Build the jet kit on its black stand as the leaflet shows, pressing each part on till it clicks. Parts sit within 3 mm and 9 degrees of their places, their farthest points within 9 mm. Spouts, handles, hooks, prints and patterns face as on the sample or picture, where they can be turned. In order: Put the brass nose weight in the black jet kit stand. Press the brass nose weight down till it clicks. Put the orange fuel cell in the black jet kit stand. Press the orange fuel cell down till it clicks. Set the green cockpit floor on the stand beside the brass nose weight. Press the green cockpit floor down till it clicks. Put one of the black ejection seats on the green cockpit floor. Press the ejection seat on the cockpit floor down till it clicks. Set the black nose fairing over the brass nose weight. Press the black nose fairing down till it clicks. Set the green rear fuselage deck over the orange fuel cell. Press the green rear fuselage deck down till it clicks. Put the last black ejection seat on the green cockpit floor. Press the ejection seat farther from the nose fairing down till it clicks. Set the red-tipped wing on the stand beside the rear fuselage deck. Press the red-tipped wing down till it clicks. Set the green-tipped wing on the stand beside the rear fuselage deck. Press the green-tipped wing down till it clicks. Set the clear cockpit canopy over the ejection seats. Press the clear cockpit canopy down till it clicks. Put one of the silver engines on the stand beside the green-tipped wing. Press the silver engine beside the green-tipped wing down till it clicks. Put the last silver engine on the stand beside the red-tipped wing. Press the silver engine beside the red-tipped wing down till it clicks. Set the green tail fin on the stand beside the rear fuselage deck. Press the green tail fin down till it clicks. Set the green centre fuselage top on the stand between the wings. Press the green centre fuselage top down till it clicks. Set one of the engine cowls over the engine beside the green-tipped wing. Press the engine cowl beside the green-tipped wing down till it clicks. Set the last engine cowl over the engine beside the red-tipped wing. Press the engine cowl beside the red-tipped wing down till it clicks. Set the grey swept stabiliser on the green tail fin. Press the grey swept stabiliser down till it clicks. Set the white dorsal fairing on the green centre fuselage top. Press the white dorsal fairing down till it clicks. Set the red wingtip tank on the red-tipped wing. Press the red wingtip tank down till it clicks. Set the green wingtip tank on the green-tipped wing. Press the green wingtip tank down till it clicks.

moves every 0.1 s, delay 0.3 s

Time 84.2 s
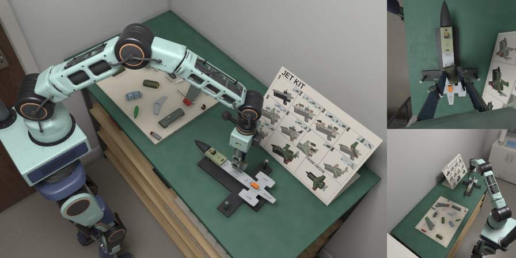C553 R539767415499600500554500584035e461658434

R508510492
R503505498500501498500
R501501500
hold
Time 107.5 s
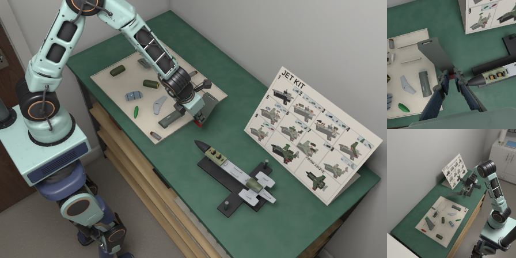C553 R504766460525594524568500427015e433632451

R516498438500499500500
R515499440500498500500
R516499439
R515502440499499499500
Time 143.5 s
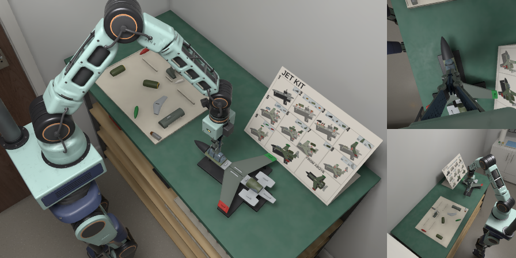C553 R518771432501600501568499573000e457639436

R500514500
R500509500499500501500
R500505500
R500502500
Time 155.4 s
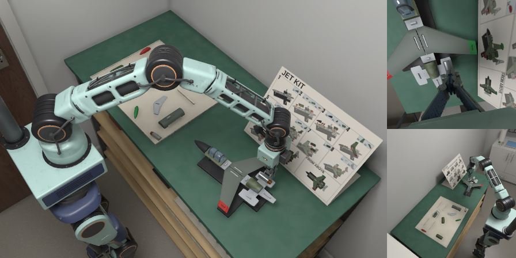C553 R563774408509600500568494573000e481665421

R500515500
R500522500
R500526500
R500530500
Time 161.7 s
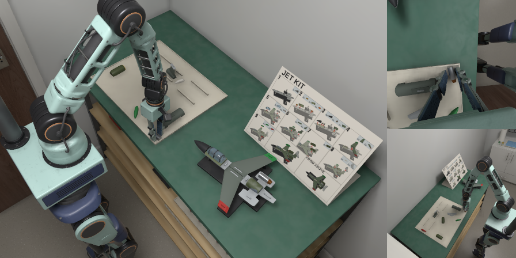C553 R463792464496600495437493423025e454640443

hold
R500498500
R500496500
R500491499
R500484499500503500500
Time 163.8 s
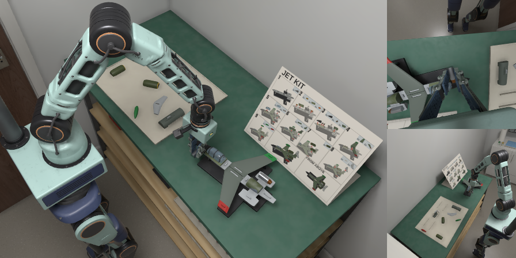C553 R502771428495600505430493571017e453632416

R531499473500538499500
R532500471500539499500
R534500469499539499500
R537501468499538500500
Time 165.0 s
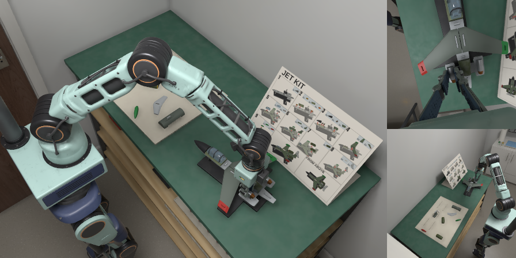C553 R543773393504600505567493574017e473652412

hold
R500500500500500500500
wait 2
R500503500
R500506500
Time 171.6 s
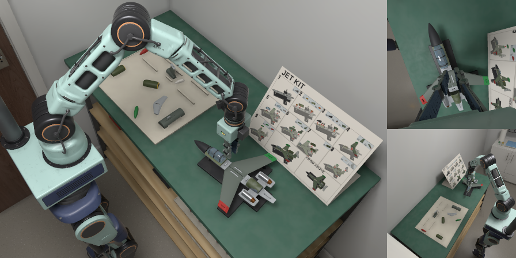C553 R529767430503600502572496569019e460641433

R474502558500504501500
R474502558500504501500
R474503558500504501500
R474503558500504501500
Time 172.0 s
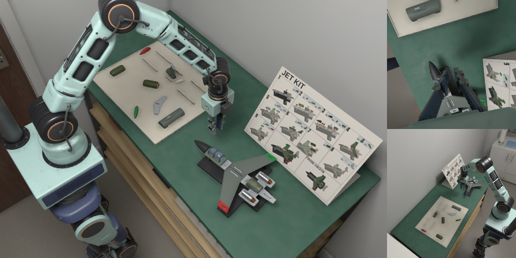C553 R517767455503600502576497565019e451639446

R474503559500503501500
R474503559500503500500
R474504558500504500500
R474503557501504501500
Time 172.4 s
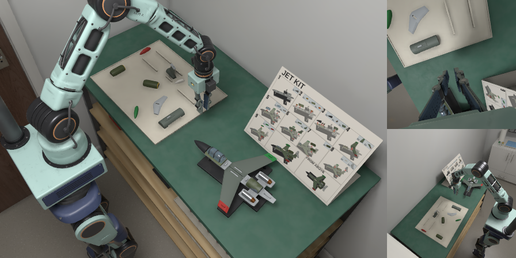C553 R506768481501600501580498560019e443641458

R473503559501503501500
R473503559500503500500
R474504557500503500500
R474503557501503500500
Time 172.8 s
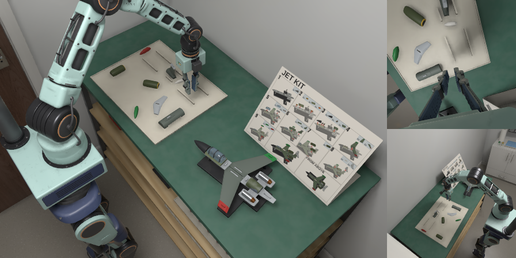C553 R495769506501600500583499555019e436646470

R476503553501502501500
R479502546
R485502534501501500500
R491501521
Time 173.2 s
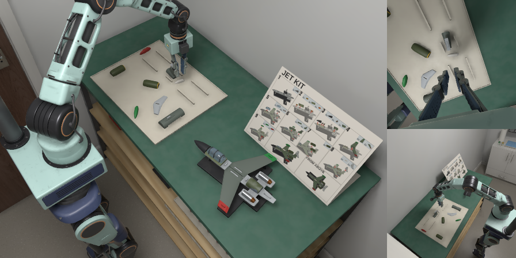C553 R483770532501600500586500551019e429655481

R496500510
R499500503
hold
hold
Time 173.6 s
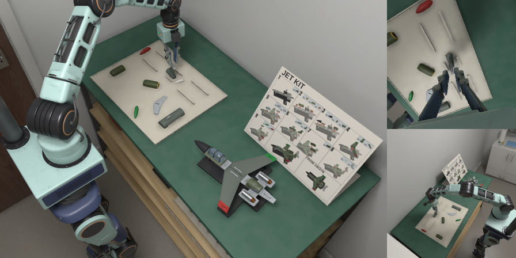C553 R476771547500600500587500550019e426662487

hold
R500505500
R500511500
R500515500
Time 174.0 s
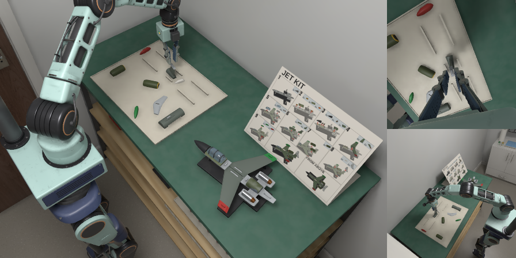C553 R476771548500600500587500550019e426662487

R500515500
R500511500
R500507499
R500503500
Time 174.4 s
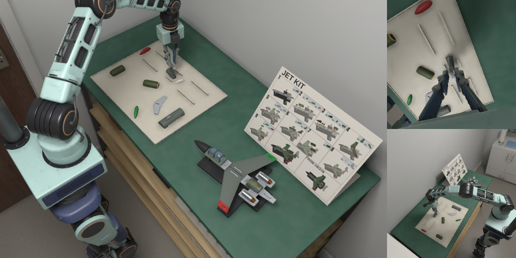C553 R476775548500600500587500550019e427664488

hold
hold
hold
R500500500500501500489
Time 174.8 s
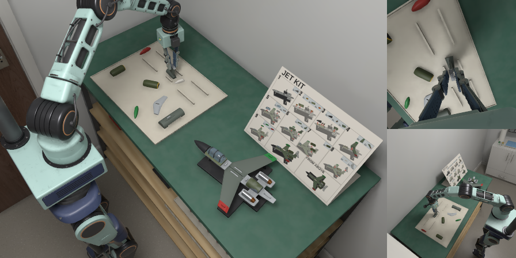C553 R476779548500600500587500550019e427666489

hold
hold
hold
R501498500
R501496500
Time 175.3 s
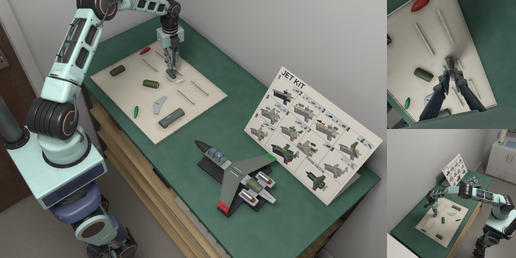C553 R476779548500600500587500549011e427666489

R501491499
R501486497
R506481488500499500500
R515480473499498500500
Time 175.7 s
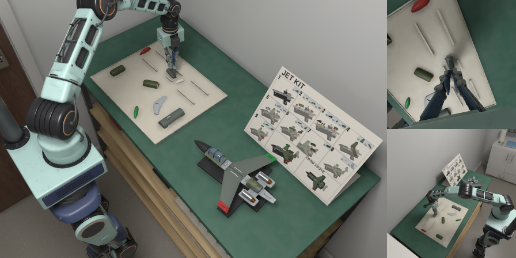C553 R476778548500600500587500549010e427666489

R524480458
R528484449500498501500
R530487445500497501500
R530489445500497500500e512480477
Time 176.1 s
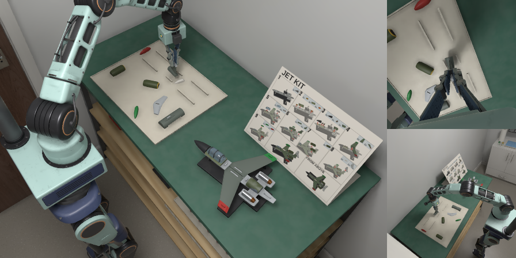C553 R479771542501600500586499551010e427659485

R530491446499497500500
R531492444499497500500
R532493443499497500500
R531493444500497500500
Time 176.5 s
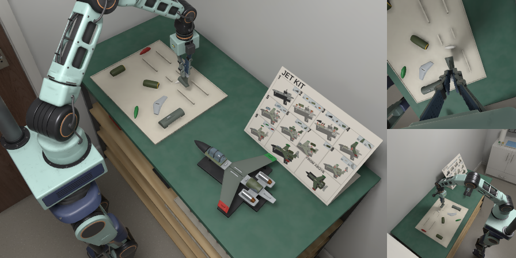C553 R492765519500600501584500554010e433648474

R531494445500497500500
R531494445499496500500
R531495444499496500500
R531495445499496500500
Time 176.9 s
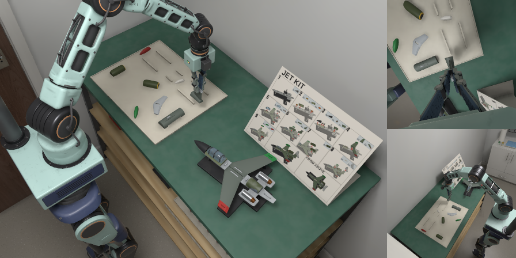C553 R505761494500600501582500558010e440642463

R530496445499497500500
R531496444500497500500
R531496444500496500500
R532496443500496499500
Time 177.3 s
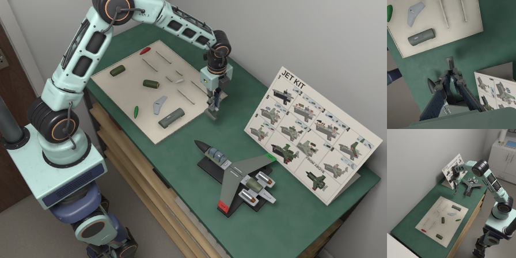C553 R519759470500600500578500562010e449641453

R531497444499497499500
R530497445499497500500
R531497444500497500500
R532497443500497499500
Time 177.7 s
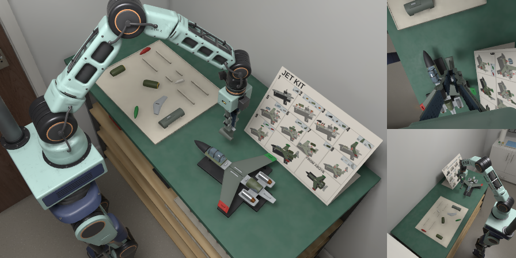C553 R532757445500600501575500567010e458643442

R531498443500497499500
R530499446499497500500
R530501447499498500500
R527502452500498499500
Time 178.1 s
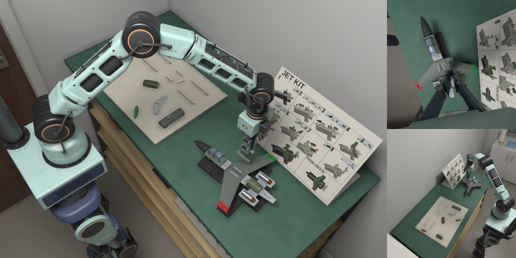C553 R546756421500600500571500570010e468649430

R521504462
R514505475
R508505488
hold
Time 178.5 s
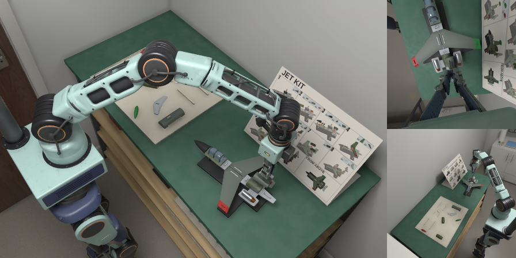C553 R559756398499600500569500573010e478660417

R500501499
R500500500
hold
hold
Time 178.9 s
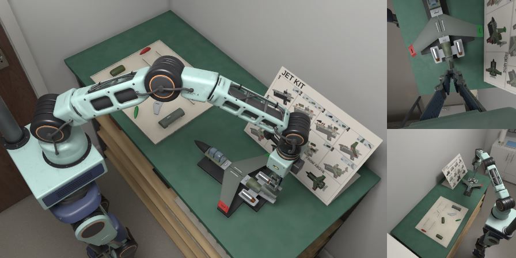C553 R563758391500600500569500573010e481665412

hold
R500503501500499500500
R500506501
R500510500
R500512500
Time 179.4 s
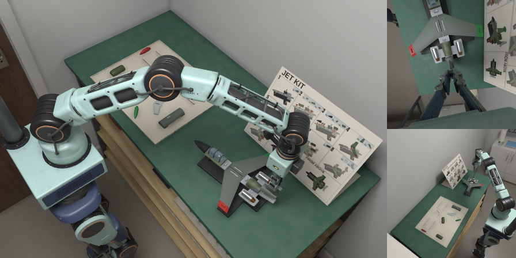C553 R563758390500600500569500573010e481665412

R499512500
R500509500
R500506500
hold
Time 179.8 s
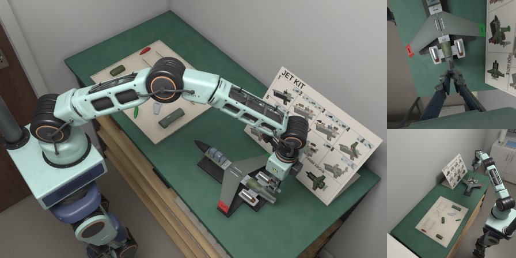C553 R563762391500600500568500573010e482667412

R500502500
hold
hold
R500500500500500500507
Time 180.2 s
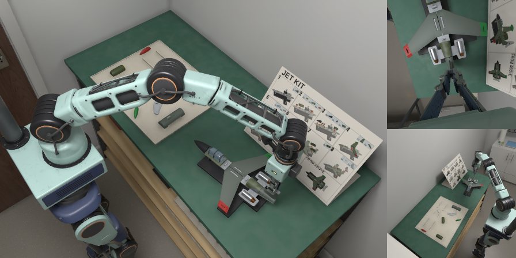C553 R563764391500600500568500573010e482668412

hold
hold
hold
hold
R500498500
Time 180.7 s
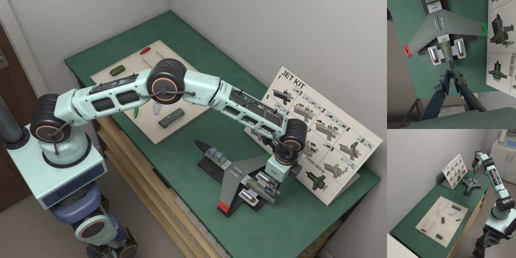C553 R563764391500600500568500573017e482668412

R500495500
R499490501
R498487502
R495486505
R492488508
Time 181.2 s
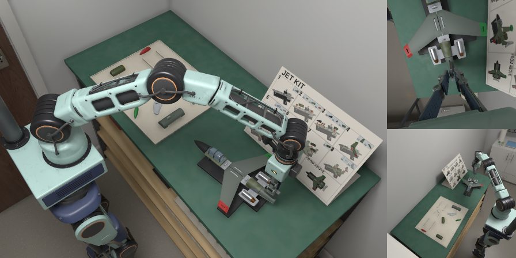C553 R563763391500600500568500573017e482667412

R493498506
R497507502
R500508501
R500503501
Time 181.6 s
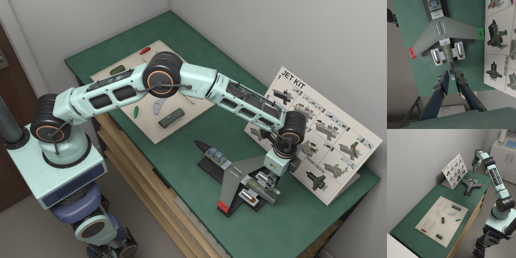C553 R561758393500600500568500573017e480662414

hold
hold
hold
R500502500500500500483
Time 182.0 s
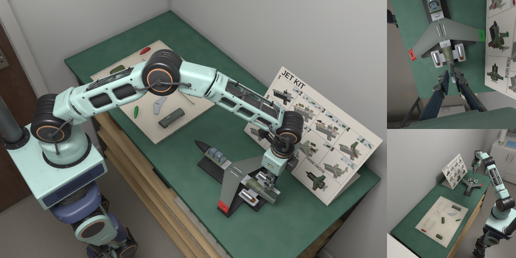C553 R560760394500600500568500573017e480662415

R500503500
R500504500
R499505500
R499509500
R500512501
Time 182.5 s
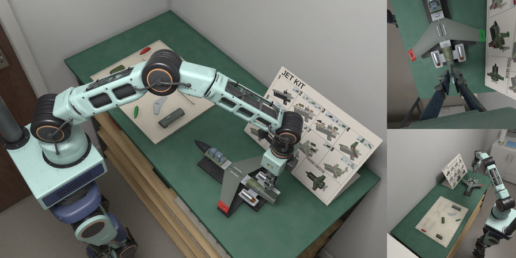C553 R560761394500600500568500573007e480663415

R500515501
R500521501
R500526501
R500529501
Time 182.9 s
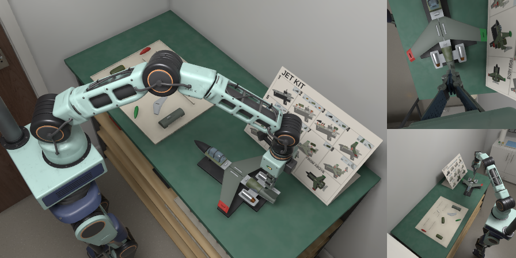C553 R560763394501600500568500573000e480663415

R500530501
R500529501
R500521501
R500513500
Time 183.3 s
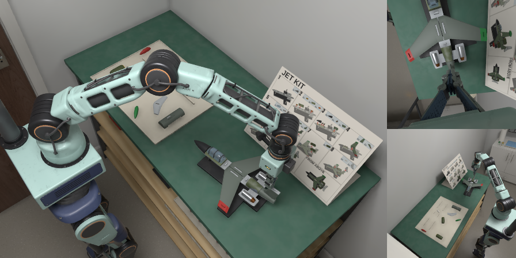C553 R560763394503600499568499573000e480664415

R500507500
R500502500
hold
R501501500
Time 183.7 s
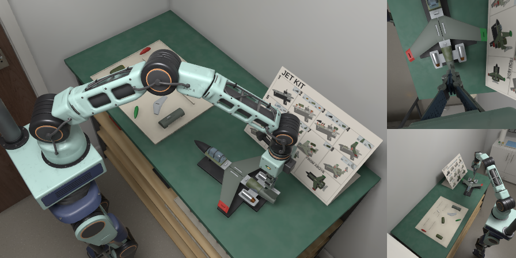C553 R560763394502600499568499573000e480663415

hold
hold
hold
R500498500500500500540
R499494501
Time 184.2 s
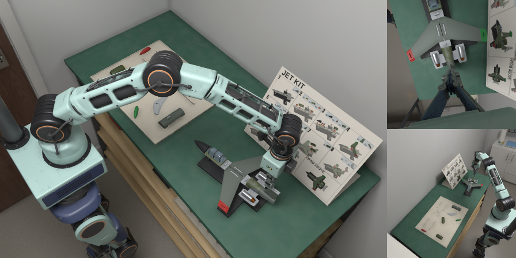C553 R560763394500600500568500573000e480664414

R495490506500499500500
R489490513500497500500
R477493526500492500500
R466498538500487500500
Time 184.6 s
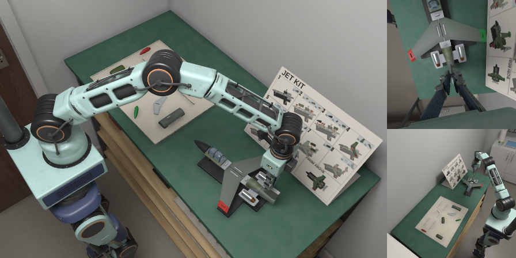C553 R559761394500600500568500573015e480663415

R459501546500483500500
R458504547500481501500e473472524
R458506547500479501500
R457507548500477501500
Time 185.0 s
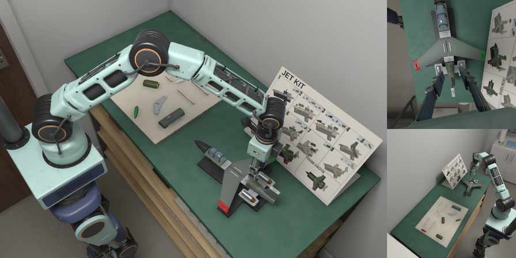C553 R548759407501600500556499583046e473652421

R457507548500475501500
R458508547500475501500
R458509547500475501500
R458509547500474501500
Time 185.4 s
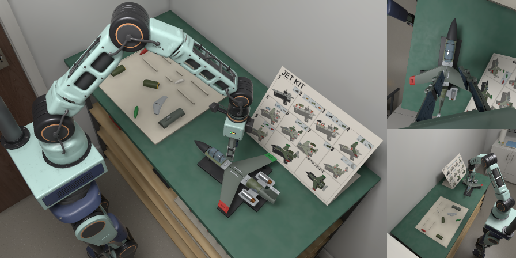C553 R529762428501600500526500597046e461640430

R458509547500474500500
R458510547500475500500
R457511548500476501500
R458513547500477501500
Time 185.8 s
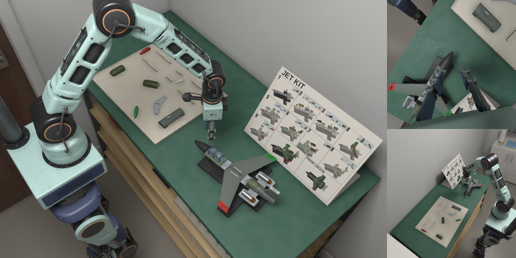C553 R511766448501600500487500599046e451635436

R459515546501478501500
R459517545501481501500
R464521539500485500500
R471523533500488500500
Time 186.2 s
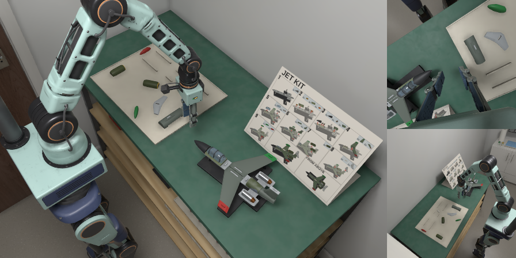C553 R492771469501600499452501588046e445633443

R481521521501491501500
R491517510501495501500
R497509503
hold
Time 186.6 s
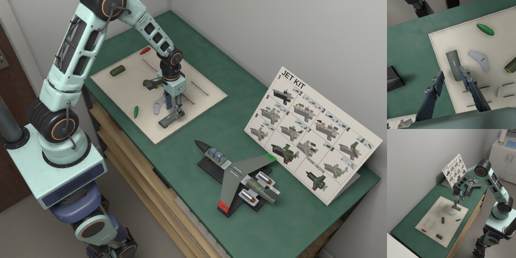C553 R478780485500600499434501575046e442636453

hold
R501500500
hold
hold
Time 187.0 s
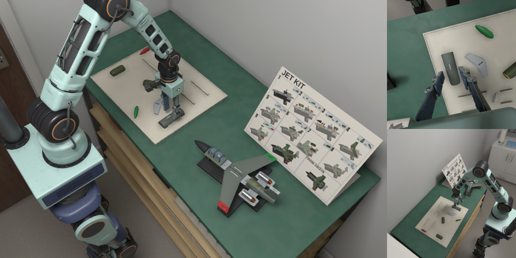C553 R476783486500600500432500573046e444639456

hold
R500505500
R500511500
R500515500
R500515500
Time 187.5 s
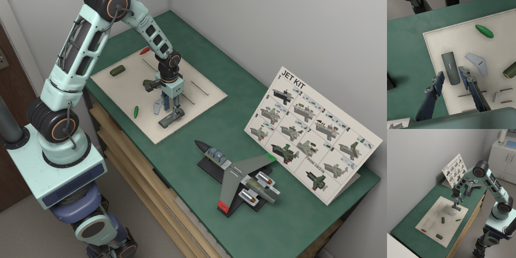C553 R477783486500600500432500573046e444639456

R501512500
R500507500
R500503500
hold
